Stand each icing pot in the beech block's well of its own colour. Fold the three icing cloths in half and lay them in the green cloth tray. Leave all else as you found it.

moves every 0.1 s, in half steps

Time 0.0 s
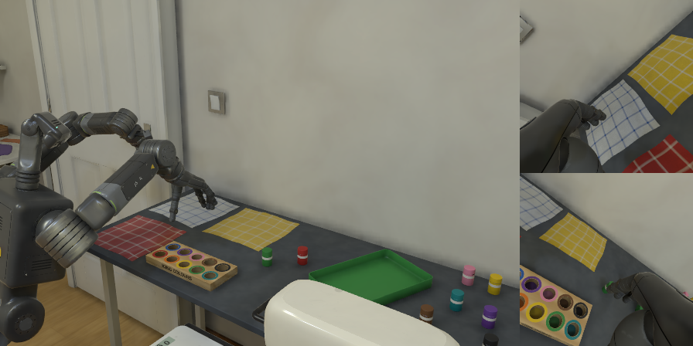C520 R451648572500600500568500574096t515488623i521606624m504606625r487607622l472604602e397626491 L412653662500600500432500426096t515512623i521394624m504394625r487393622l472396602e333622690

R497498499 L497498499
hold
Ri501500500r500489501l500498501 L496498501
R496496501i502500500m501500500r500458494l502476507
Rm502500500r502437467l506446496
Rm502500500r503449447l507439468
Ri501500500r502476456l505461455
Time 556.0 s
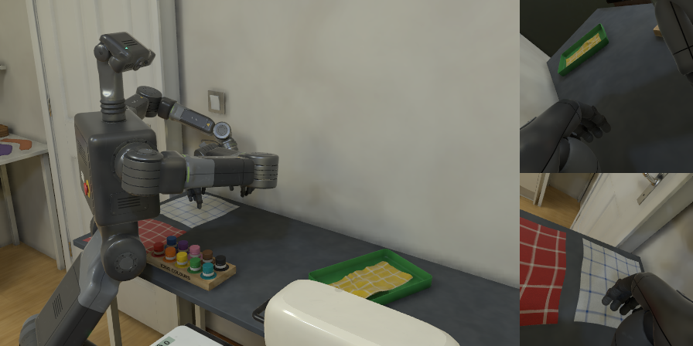C520 R444680661500600499457501590057t515511625i521582626m504583625r488583621l473585609e499620580 L480679684501600500436500577057t515489624i521418626m504418625r487417622l473415609e391603717

B495516567
B495514561
B496512553
B497510544
B498508534
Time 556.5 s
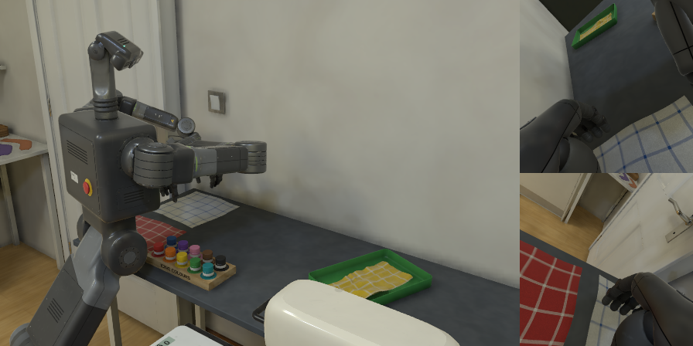C520 R417680675501600499436501577057t515511625i521582626m504583625r488583621l473585609e493620606 L446679706501600500419500559057t515489624i521418626m504418625r487417622l473415609e357603717

B498506525
B499504514
hold
hold
hold
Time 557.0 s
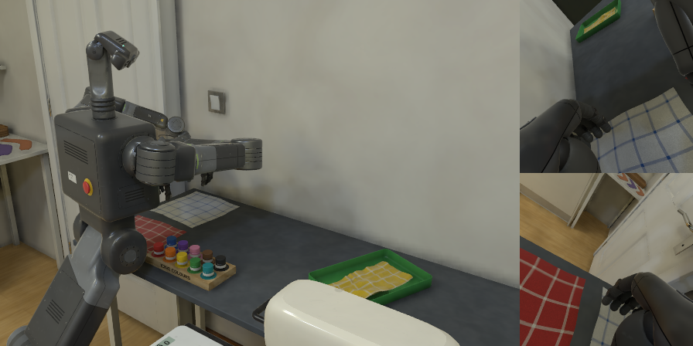C520 R411680677501600499432501573057t515511625i521582626m504583625r488583621l473585609e490620612 L439679709500600500416500555057t515489624i521418626m504418625r487417622l473415609e349603716

hold
hold
R501502502 L501500502
R506506506 L506506504
R510510509 L510512509500502500500
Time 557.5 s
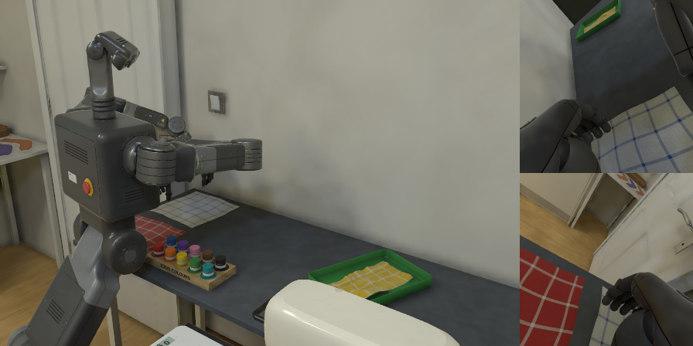C520 R412681678501600499432501573057t515511625i521582626m504583625r488583621l473585609e490621612 L440680710500600500416500555057t515489624i521418626m504418625r487417622l473415609e350604716

R514514514500498500500 L513516512i500499500
R516520522 L517520517500502500500
R520524527502498499500e491530499 L519526523500502500500
R521528529503498501500e488546496 L520528527499502498500
R523528528m500501500l500501500e486550496 L520528527499502498500m500499500r500499500l500499500
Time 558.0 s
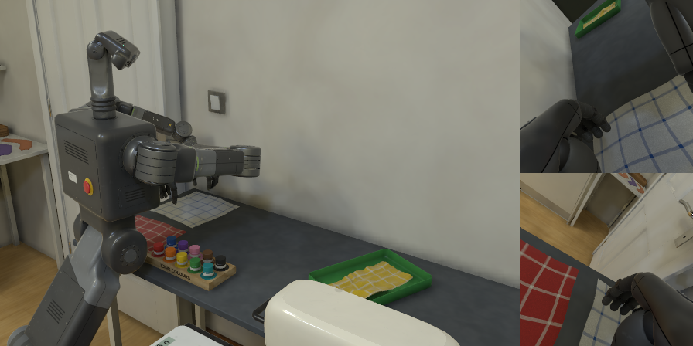C520 R417687684500600500431500572057t515511625i521582626m504583625r488583621l473585609e488627612 L444686716501600500418501557057t515489624i521417626m504418625r487417622l473415609e357608717

R523528530500498500500e480550498 L519530525500502500500
R521528529502498499500e478546499 L519530525500502500500
R519530525502498499500e479534501 L519530523
R518534521e482524504 L517534519500502500500
R512534515e482518504 L511534513
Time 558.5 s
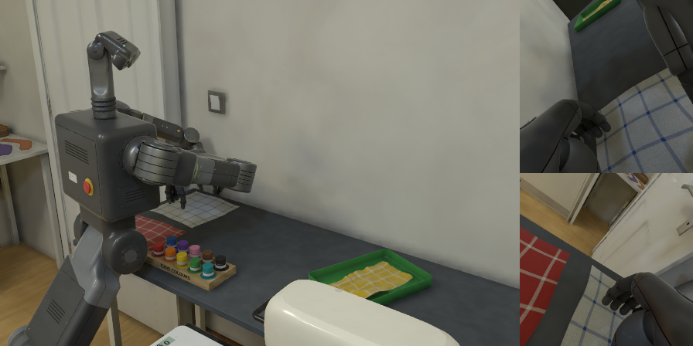C520 R422695692500600500430500571057t515511625i521582626m504583625r488583621l472586609e483638612 L449695723501600499419501558057t515489624i521417626m504417625r487416622l473414609e366616716

R507534508e484518503 L506534506502502499500
R503528503e487516500 L503526503
R502524499e492514501 L499524498
R499516498e494508500 L501516496
R499510498500498500500 L501508497
